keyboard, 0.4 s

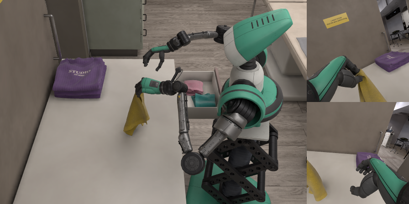R -1 1071 1473, -34 83 -44, -92 -20 33, 50, tips 15 14 124, 21 79 125, 4 79 125, -13 80 121, -28 81 109. L -52 1043 1247, -47 80 38, 84 53 -8, 0, tips 15 -39 125, 22 -51 126, 6 -50 125, -12 -47 121, -27 -49 109. Base. Camera 2139, 1 67 74, 100 -1 0

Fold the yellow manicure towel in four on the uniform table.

R> d18 f17 w9 k4 q3 j3 x1 L> a1 r53 s9 k12 e6 j2
